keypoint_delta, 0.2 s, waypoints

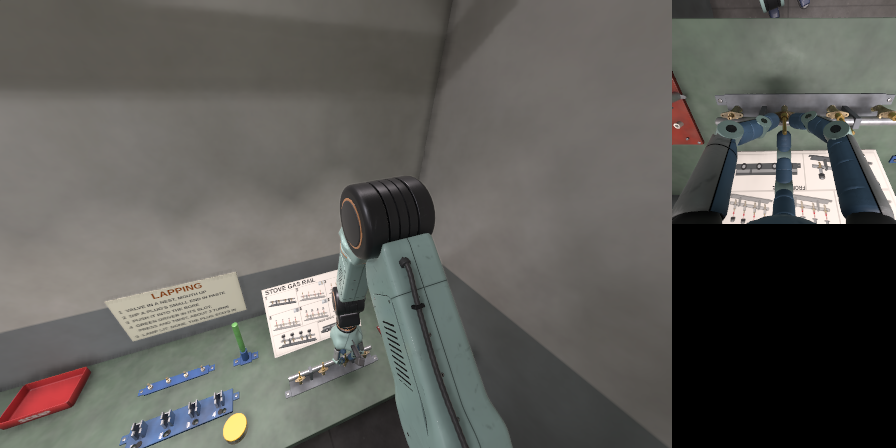R 30 710 414, 0 100 0, -99 0 16, 14, tips 0 -15 147, 13 8 146, -13 7 147. Base. Camera 800, 0 49 87, 100 0 0

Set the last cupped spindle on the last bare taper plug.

R499481500506500500497500500t500500500i499500500m500501500 B499500500
